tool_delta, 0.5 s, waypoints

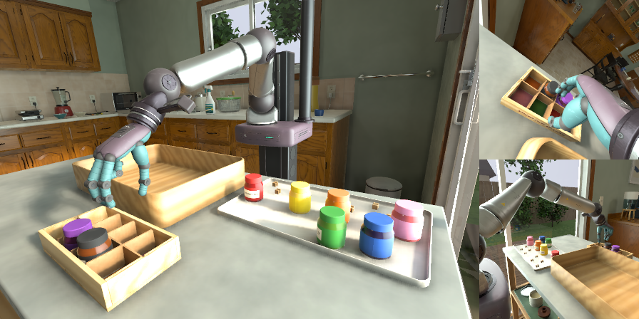R -226 181 428, -5 100 -7, -55 -8 -83, 55, tips 15 12 124, 24 82 126, 6 81 125, -10 41 64, -22 40 58. Base. Camera 298, -1 27 96, 100 5 0

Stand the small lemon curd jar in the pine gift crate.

R634326484500501483499t500500500i500499500m500500500r500499502l501500502 B500500500
